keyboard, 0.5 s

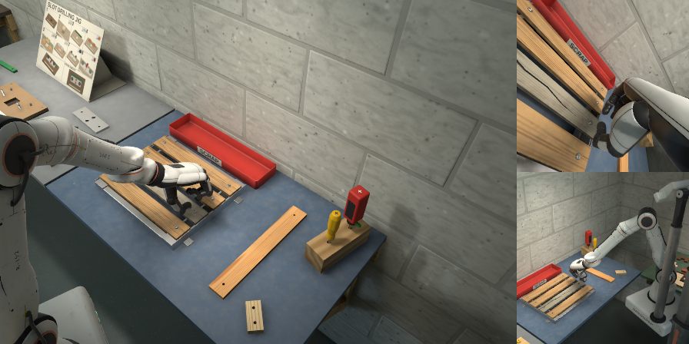R -166 937 793, 26 96 -13, 66 -8 75, 9, tips 24 45 154, 25 89 157, 9 62 105, -14 57 94, -30 56 84. Base. Camera 1875, 2 71 71, 100 -2 0

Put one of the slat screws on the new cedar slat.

> d1 f25 q1
